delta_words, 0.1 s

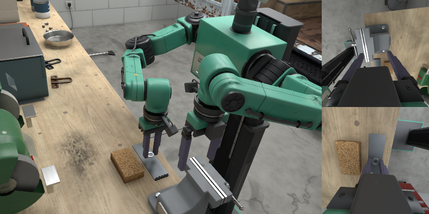R 38 662 676, 0 100 1, 87 0 49, 23. L 137 500 499, 0 100 0, -87 0 -49, 72. Camera 696, 6 58 81, 99 -10 0

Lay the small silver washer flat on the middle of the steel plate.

R right 1 down 15 near 4 tipaway 0 close 11 L left 1 away 1
